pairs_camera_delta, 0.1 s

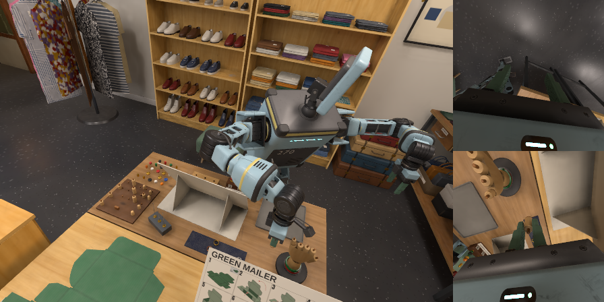R 166 307 759, -7 80 59, -42 51 -75, 16. L 800 165 1054, -10 80 60, -15 58 -80, 71. Base. Camera 1703, 10 -79 -60

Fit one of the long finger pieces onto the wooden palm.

R: position x=+0 y=+0 z=+0 rotation rx=+0.0 ry=+0.1 rz=-0.1 grip=-16 | L: position x=+0 y=+0 z=+0 rotation rx=+0.1 ry=+0.0 rz=-0.1 | base forward=+1 left=+11 turn_left=+1.6
